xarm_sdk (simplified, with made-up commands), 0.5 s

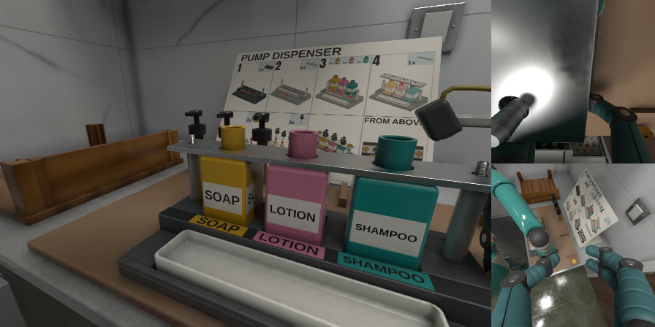R 359 -349 436, 50 47 -73, 78 -61 14, 38, tips 0 -28 145, 12 26 147, -12 26 147. L 352 -190 32, 0 -1 -100, 92 -39 0, 21, tips 0 19 145, 12 -19 146, -12 -19 147. Base. Head 4 17. Camera 201 6 166, 95 6 -30, 6 -100 0
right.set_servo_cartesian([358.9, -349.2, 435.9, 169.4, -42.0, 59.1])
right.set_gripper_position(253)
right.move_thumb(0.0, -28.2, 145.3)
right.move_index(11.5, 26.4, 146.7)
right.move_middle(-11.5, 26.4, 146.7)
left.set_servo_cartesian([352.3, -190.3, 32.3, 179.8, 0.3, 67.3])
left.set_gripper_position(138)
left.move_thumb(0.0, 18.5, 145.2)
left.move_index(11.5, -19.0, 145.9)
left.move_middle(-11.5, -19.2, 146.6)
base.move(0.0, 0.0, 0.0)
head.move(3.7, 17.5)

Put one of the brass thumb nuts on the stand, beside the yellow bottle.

right.set_servo_cartesian([358.8, -349.4, 435.7, 169.4, -42.0, 59.1])
right.set_gripper_position(256)
right.move_thumb(0.0, -28.6, 145.8)
right.move_index(11.5, 26.8, 146.8)
right.move_middle(-11.5, 26.8, 146.8)
left.set_servo_cartesian([352.2, -190.4, 62.2, 179.8, 0.3, 67.3])
left.set_gripper_position(26)
left.move_thumb(0.0, 5.8, 140.2)
left.move_index(11.5, -10.3, 142.8)
left.move_middle(-11.5, -7.3, 142.6)
base.move(0.1, 0.0, 0.0)
